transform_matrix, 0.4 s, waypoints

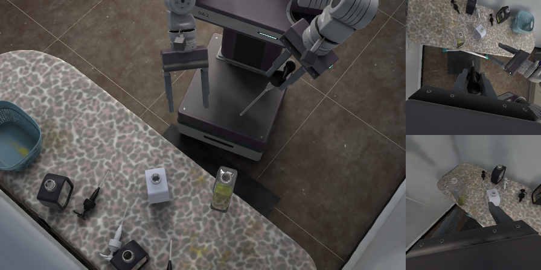R 505 -23 969, 63 34 -69, 52 -85 5, 78. L 449 172 1144, 16 -32 -93, -44 -87 23, 32. Camera 1037 195 2107, -38 -12 -92, -36 93 2
right matrix: 0.573 0.521 0.633 0.505 0.396 -0.852 0.343 -0.023 0.718 0.054 -0.694 0.969; gripper: 0.078
left matrix: 0.886 -0.435 0.162 0.449 -0.369 -0.871 -0.324 0.172 0.282 0.227 -0.932 1.144; gripper: 0.032

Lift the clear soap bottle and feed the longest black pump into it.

right matrix: 0.610 0.315 0.727 0.538 0.257 -0.947 0.195 0.049 0.750 0.068 -0.658 0.921
left matrix: 0.891 -0.359 0.276 0.456 -0.347 -0.933 -0.094 0.256 0.292 -0.012 -0.956 1.173; gripper: 0.026
